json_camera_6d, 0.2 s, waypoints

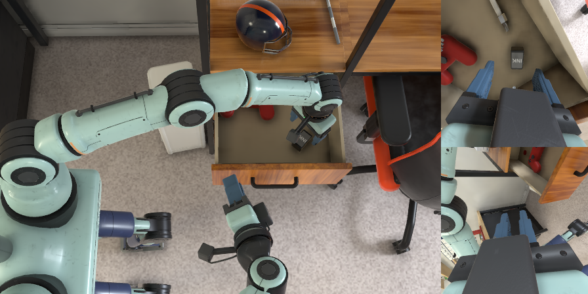R 26 79 935, -23 -65 72, 38 62 68, 20. L 219 -49 1183, 0 29 96, 63 74 -23, 72. Camera 1795, 0 -30 -96
{"right": {"position": [0.026, 0.079, 0.935], "rotation": [0.894, -0.435, -0.106, 0.384, 0.624, 0.681], "gripper": 0.020}, "left": {"position": [0.219, -0.049, 1.183], "rotation": [0.775, -0.604, 0.185, 0.631, 0.741, -0.228], "gripper": 0.072}}

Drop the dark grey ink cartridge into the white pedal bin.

{"right": {"position": [0.026, 0.079, 0.935], "rotation": [0.894, -0.435, -0.107, 0.385, 0.624, 0.680], "gripper": 0.020}, "left": {"position": [0.220, -0.037, 1.223], "rotation": [0.775, -0.604, 0.186, 0.632, 0.741, -0.228], "gripper": 0.072}}
